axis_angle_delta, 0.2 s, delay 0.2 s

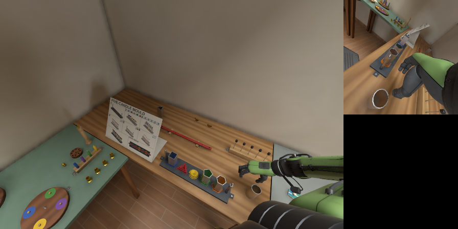R 249 -494 915, 3 -1 -100, 74 67 2, 58, tips 15 11 124, 24 83 125, 7 84 126, -10 40 66. Base. Camera 126 -31 1617, 67 -27 -69, -37 -93 0

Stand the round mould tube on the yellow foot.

position: -4.7 -2.2 -2.6; rotation: 0.02 0.17 -0.99 10.7; gripper: 5.8; thumb: 0.0 0.0 0.0; index: 0.0 0.0 0.0; middle: 0.0 0.0 0.0; ring: 0.0 0.0 0.0
base: 0.0 0.0 0.0
